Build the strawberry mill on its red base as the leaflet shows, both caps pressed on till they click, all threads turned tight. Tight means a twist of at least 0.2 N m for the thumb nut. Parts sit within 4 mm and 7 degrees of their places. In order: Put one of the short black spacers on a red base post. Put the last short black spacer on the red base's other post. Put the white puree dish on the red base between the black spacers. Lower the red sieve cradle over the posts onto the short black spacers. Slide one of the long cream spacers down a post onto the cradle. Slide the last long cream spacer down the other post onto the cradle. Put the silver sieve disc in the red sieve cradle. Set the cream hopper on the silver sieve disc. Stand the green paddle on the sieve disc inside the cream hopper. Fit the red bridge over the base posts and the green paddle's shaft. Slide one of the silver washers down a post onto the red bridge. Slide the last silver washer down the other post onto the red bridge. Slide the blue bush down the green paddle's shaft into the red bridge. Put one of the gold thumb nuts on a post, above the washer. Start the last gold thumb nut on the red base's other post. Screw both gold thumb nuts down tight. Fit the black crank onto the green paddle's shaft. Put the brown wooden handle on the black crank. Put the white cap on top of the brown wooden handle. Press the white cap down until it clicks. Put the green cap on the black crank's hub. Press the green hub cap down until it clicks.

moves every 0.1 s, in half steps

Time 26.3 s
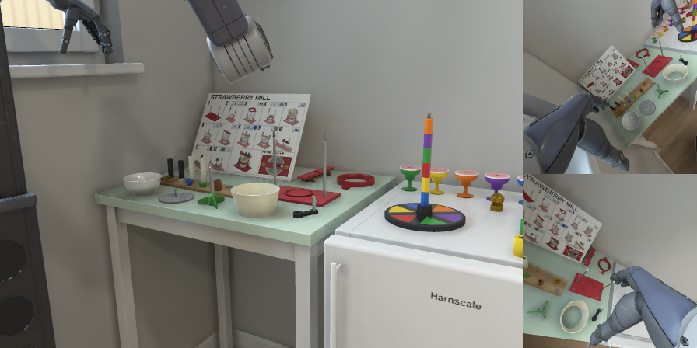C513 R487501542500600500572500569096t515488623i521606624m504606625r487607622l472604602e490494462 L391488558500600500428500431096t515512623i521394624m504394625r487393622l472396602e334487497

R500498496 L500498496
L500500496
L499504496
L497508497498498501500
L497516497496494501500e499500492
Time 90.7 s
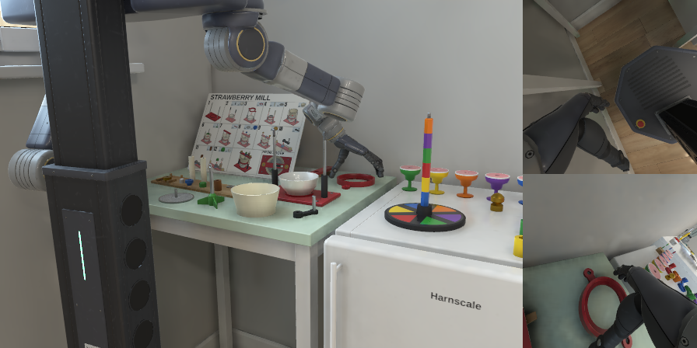C513 R570587607502600500600498495096t515475616i521619616m504619618r487620614l472616593e546522531 L397660541477574437474433430096t515512623i521394624m504394625r487393622l472396602e377553502

R497516500
hold
hold
Rt494500500i501498502m500498502r499498502
Rt495506504i501494503m500494502r499494503
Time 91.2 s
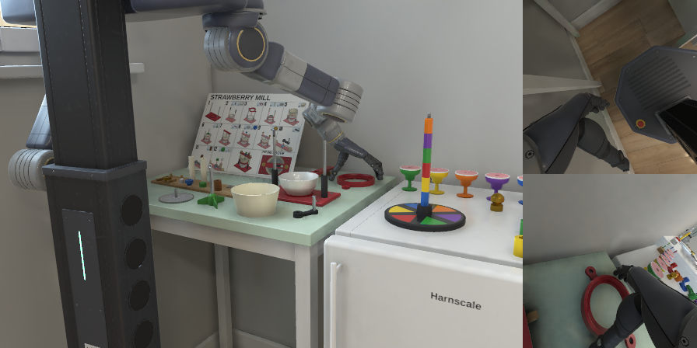C513 R570590607502600500600498495096t515475616i521619616m504619618r487620614l472616593e545523531 L397660541477574437474433430096t515512623i521394624m504394625r487393622l472396602e377553502

Rt496511505r498494503
Rt493509503i500494502m500494501r499494502
Rt490512502i500494502m500494501r499494502
Rt493510502i500494502m500494501r500494502
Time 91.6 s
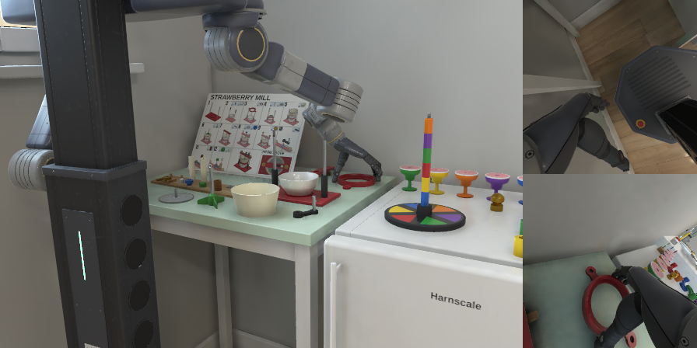C513 R570590608502600500600498495096t505484620i522612619m504613620r486612618l472616593e545523531 L397660541477574437474433430096t515512623i521394624m504394625r487393622l472396602e377553502

Rt495511502i500494502m499494501r500494502
Rt495511502i500494502r500494502
Rt496511502r500494502
Rt498511503
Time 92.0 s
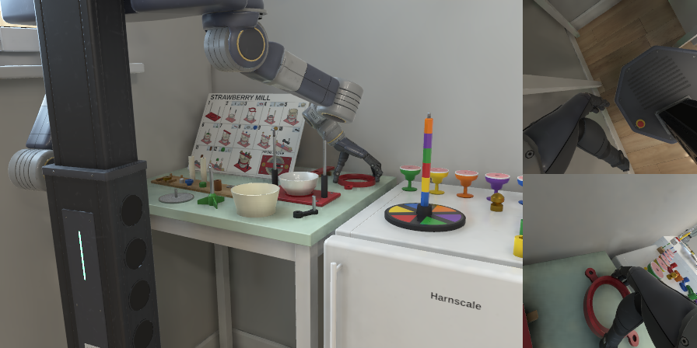C513 R570590607503600500600497495096t499486619i522610620m503612620r485609619l472616593e545523531 L397660541477574437474433430096t515512623i521394624m504394625r487393622l472396602e377553502

Rt501511503
Rt502512504i500496501
R499496499
R499488499
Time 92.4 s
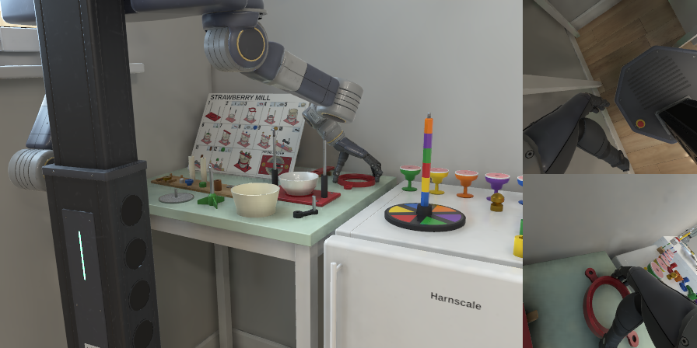C513 R570590607503600500600497495096t500485619i523609620m503611620r485608619l472616593e545523531 L397660541477574437474433430096t515512623i521394624m504394625r487393622l472396602e377553502

R499476499
R500458497500496500500
R500440497500490500500
R494424494500480500500e527470476
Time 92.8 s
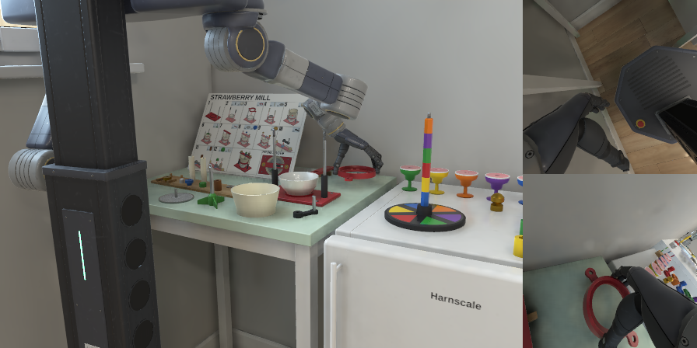C513 R570581607502600500600498499096t500485619i523609620m503611620r485608619l472616593e548520529 L397660541477574437474433430096t515512623i521394624m504394625r487393622l472396602e377553502

R486416489500472500500e533464465
R479420481500468500500e531468458
R472428477500466500500e527474456
R466434474500466500500e524476454
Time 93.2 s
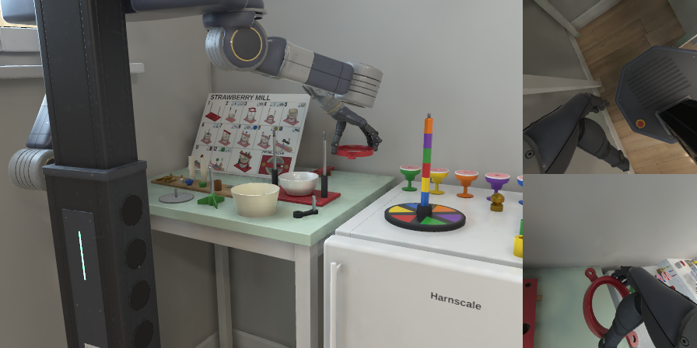C513 R566564604503600501597497523096t500485619i523609620m503611620r485608619l472616593e555513520 L397660541477574437474433430096t515512623i521394624m504394625r487393622l472396602e377553502

R463440471500466500500e522478453
R459448470500466500500e517482455
R456452467500466500500e514484455
R455454466499466501500e513484453
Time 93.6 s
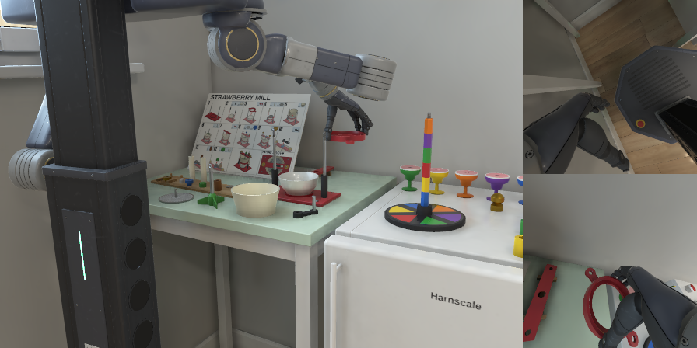C513 R557552598503600502588497547096t500485619i523609620m503611620r485608619l472616593e559509509 L397660541477574437474433430096t515512623i521394624m504394625r487393622l472396602e377553502

R454456464499464501500e510484456
R452460463500464500500e509486455
R452462463500466500500e506488458
R452462463500466500500e503490460
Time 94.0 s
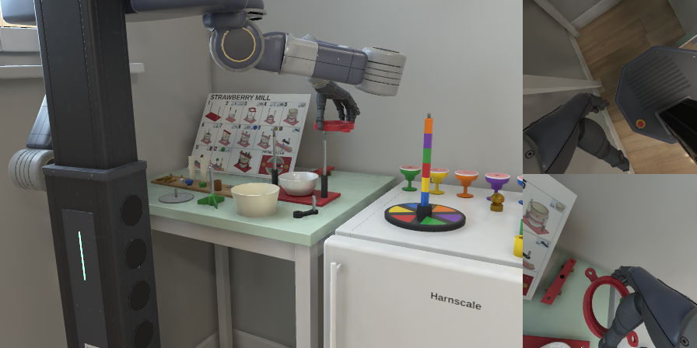C513 R547543590502600502572497570096t500485619i523609620m503611620r485608619l472616593e561506499 L397660541477574437474433430096t515512623i521394624m504394625r487393622l472396602e377553502

R451466461499466501500e503490460
R448468461499466501500e502490462
R449468463500466500500e500490463
R452472463500466500500e499492462
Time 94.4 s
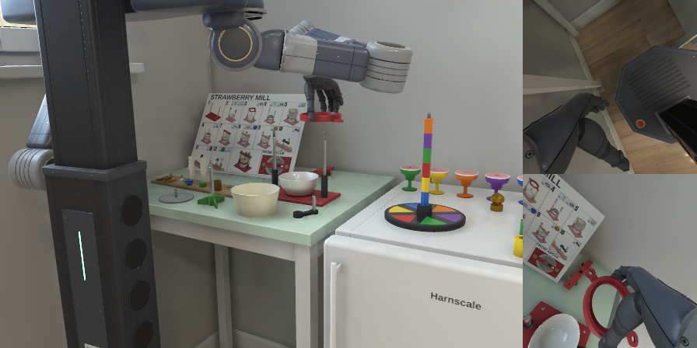C513 R536536581502600503551497586096t500485619i523609620m503611620r485608619l472616593e561504491 L397660541477574437474433430096t515512623i521394624m504394625r487393622l472396602e377553502

R452474463499466501500
R454476464500466500500
R455482466500466500500
R459492470499468501500
